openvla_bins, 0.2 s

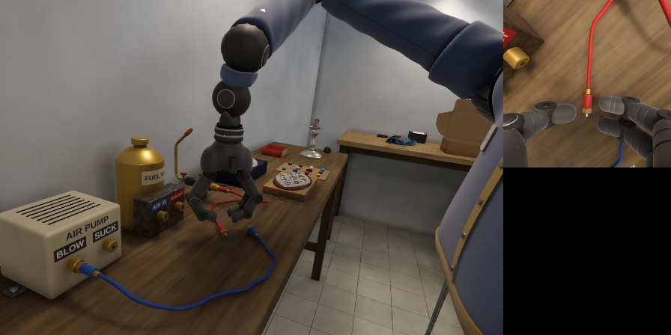R -64 114 666, -9 96 27, 92 -2 38, 28, tips 0 -26 159, 15 25 160, -15 25 160. Base. Camera 1136, 9 -96 -28

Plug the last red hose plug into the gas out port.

128 143 133 128 125 127 47 128 128 128 128 128 128 128 128 128 128 128 128
